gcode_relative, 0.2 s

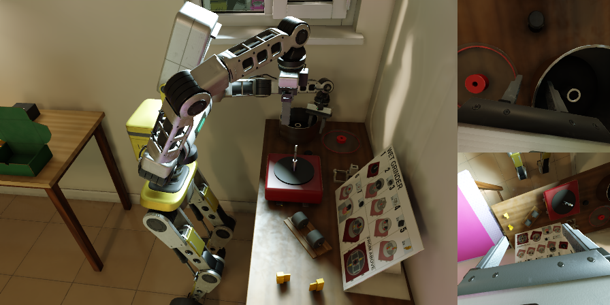R 398 -61 505, 0 0 -100, 0 100 0, 110. L 500 463 59, -9 -29 -95, -95 30 0, 46. Base. Camera 448 -844 1012, -21 73 -65, 97 23 -6

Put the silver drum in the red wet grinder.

T2 G91 G1 X0.0 Y0.1 Z-0.3
